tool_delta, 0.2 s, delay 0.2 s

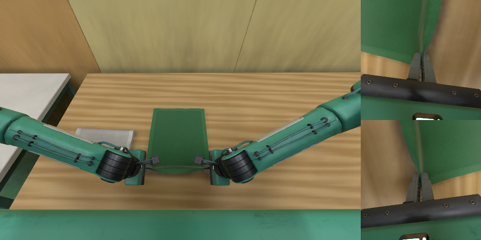R 104 604 229, -25 92 30, 1 -31 95, 4. L -124 605 229, 26 92 30, 0 31 -95, 4. Base. Head 0 52. Camera 1435, 0 79 61, 100 0 0

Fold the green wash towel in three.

R501505496504500501499 L501494496496499499496 B500500500 E500500
